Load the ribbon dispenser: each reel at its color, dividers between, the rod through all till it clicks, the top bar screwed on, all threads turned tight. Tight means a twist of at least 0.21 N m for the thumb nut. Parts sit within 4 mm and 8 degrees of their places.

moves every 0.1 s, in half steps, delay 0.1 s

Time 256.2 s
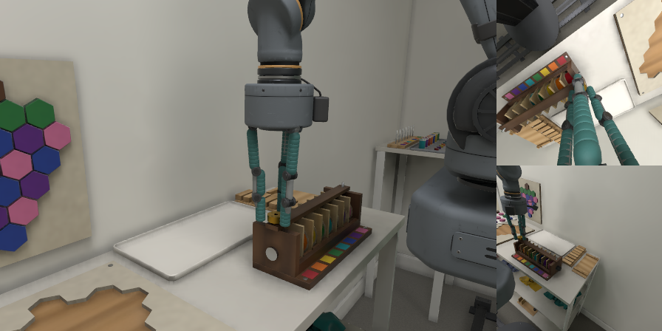C513 R515554380500600500457500410032e551442354

R502500499500406500500
R499500503500396500500
R498502501500394500500
R502500499500396500500
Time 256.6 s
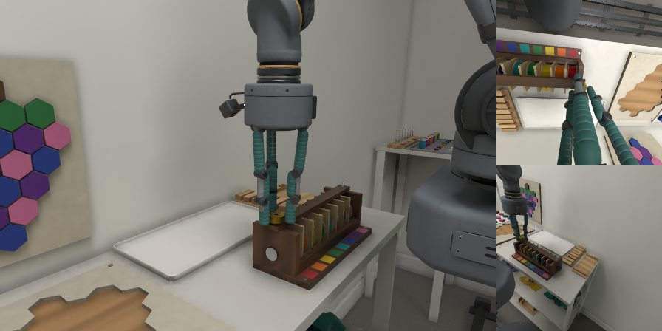C513 R515554380500600500527499404032e551443354

R502500499500396500500
R500500500500396500500
R500500500500394500500
R500500500501396502500
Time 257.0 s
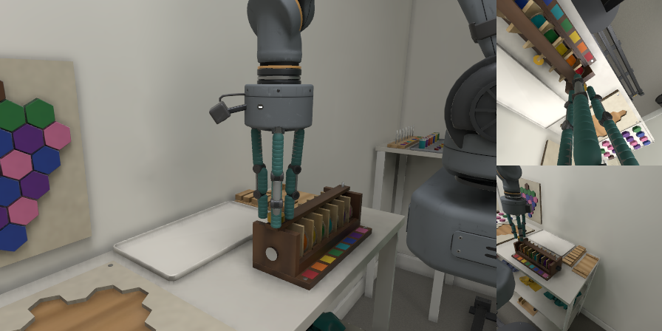C513 R515554380500600500588499452032e551442354

R500500500500396500500
R500500500502396499500
R498500501500394500500
R500500500500394500500
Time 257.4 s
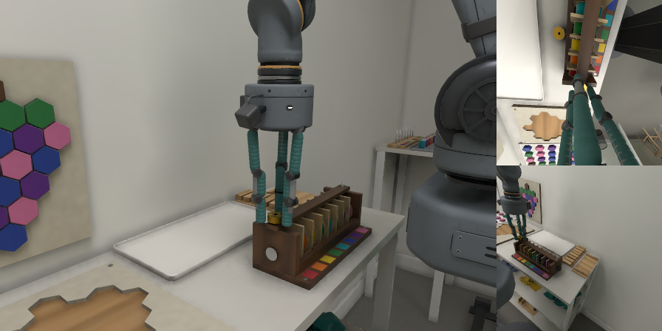C513 R515554380500600500595500530032e551441354

R500500500500396500500e501502497
R500500500500396500500
R502500499502396499500
R500500500502394499500
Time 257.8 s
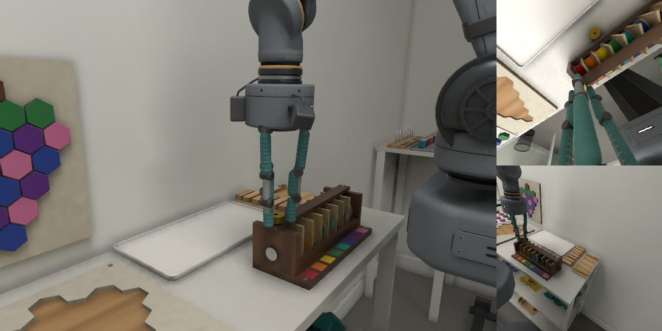C513 R515554379500600500545500589032e551441355

R498500501500402500500
R500500500499440498500
R500500500499478498500
R500500500
